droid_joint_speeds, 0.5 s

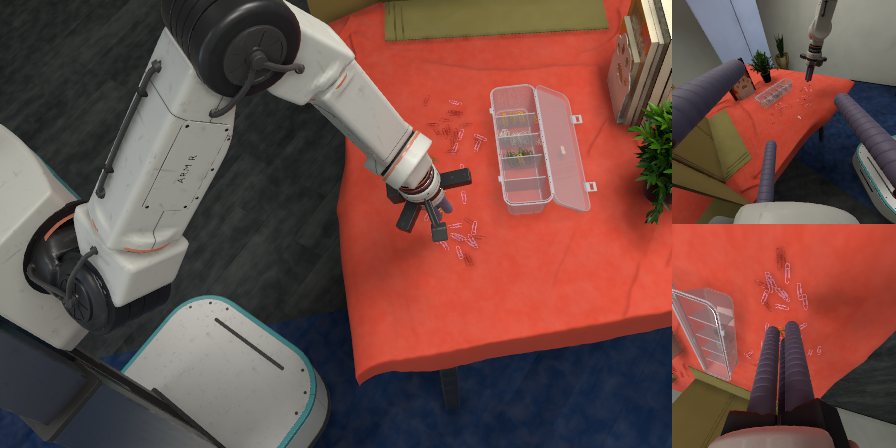R joints 143 15 -16 122 -16 -3 -103, 519 -411 93, 25 -9 -97, -96 -15 -23, 10. L joints 123 37 30 82 61 -83 86, 663 104 352, -7 -99 -15, -100 6 1, 116. Torso joints 718. Camera 54 -769 1117, 29 42 -86, 60 -78 -18

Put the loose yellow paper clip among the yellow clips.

[-0.19, -0.28, 0.15, -0.20, -0.04, 0.57, -0.24, 0.95, 0.00, 0.00, 0.00, 0.01, 0.00, 0.00, 0.00, 0.00, 0.000]
